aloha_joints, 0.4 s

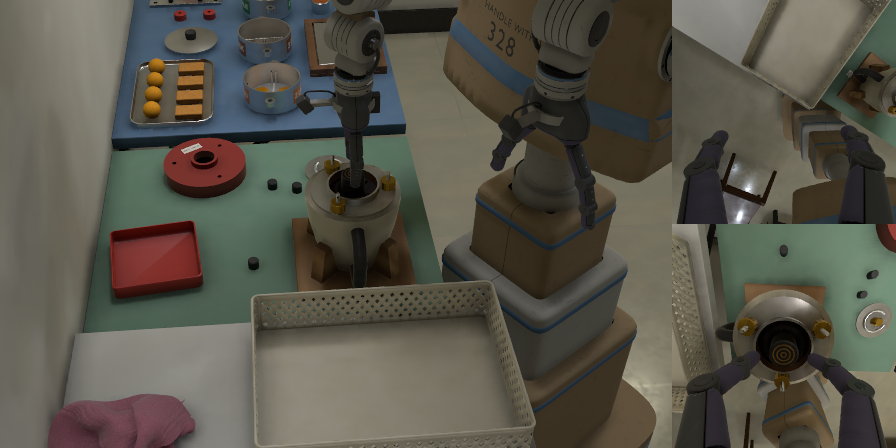R joints 114 16 -111 115 -68 14 -48, 332 -144 203, -1 0 -100, -56 -83 0, 55, tips 0 -36 146, 0 35 147. L joints 149 27 -119 114 -70 46 -98, 332 223 381, 0 0 -100, 0 -100 0, 126, tips 0 75 146, 0 -74 147. Torso joints 480. Base. Camera 1102 774 1103, -47 -59 -65, -78 63 0
[2.601, 0.466, -2.083, 1.984, -1.220, 0.798, -1.715, 1.00, 0.000, 0.075, 0.146, 0.000, -0.074, 0.147, 1.993, 0.280, -1.933, 2.015, -1.185, 0.242, -0.838, 0.43, 0.000, -0.036, 0.146, 0.000, 0.035, 0.147, 0.480, 0.000, 0.000, 0.000]

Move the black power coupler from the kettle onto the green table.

[2.601, 0.466, -2.082, 1.984, -1.220, 0.799, -1.714, 1.00, 0.000, 0.075, 0.146, 0.000, -0.074, 0.147, 1.948, 0.272, -1.957, 2.007, -1.169, 0.189, -0.845, 0.33, 0.000, -0.028, 0.146, 0.000, 0.028, 0.147, 0.480, 0.000, 0.000, 0.000]
